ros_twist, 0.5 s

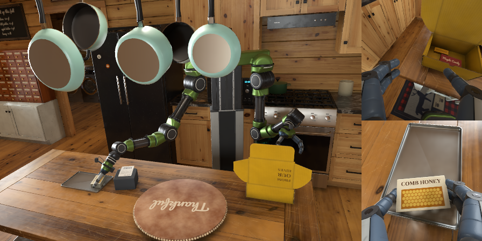R 507 -813 947, -1 -61 -79, -100 0 1, 89, tips 0 -53 146, 12 53 147, -12 53 147. L 463 308 1090, 79 1 -62, 0 -100 -1, 89, tips 0 54 145, 12 -52 146, -12 -53 147. Base. Camera 1869 -139 1818, -93 -10 -35, -8 99 -7

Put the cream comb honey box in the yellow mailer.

right_twist: {linear: {x: 0.004, y: 0.009, z: 0.057}, angular: {x: 0.00, y: 0.00, z: 0.04}}
right_gripper: {position: 0.074}
right_thumb: {thumb_x: 0.000, thumb_y: 0.000, thumb_z: 0.000}
right_index: {index_x: 0.000, index_y: 0.000, index_z: 0.000}
right_middle: {middle_x: 0.000, middle_y: 0.000, middle_z: 0.000}
left_twist: {linear: {x: 0.000, y: 0.000, z: 0.000}, angular: {x: 0.00, y: 0.00, z: 0.00}}
left_gripper: {position: 0.089}
left_thumb: {thumb_x: 0.000, thumb_y: 0.000, thumb_z: 0.000}
left_index: {index_x: 0.000, index_y: 0.000, index_z: 0.000}
left_middle: {middle_x: 0.000, middle_y: 0.000, middle_z: 0.000}
cmd_vel: {linear: {x: 0.000, y: 0.000}, angular: {z: 0.000}}
